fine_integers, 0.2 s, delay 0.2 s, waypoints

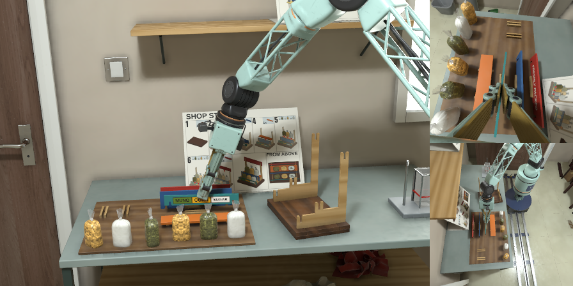R 432 -796 88, 32 -16 -93, -45 -89 0, 5. Base. Camera 1064 609 743, -41 -86 -31, -90 44 -3
43157,-79633,8808,29254,-6972,5356,466,0,0,0

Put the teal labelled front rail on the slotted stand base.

38896,-75649,12375,27497,-11098,4542,14,23,-10,0
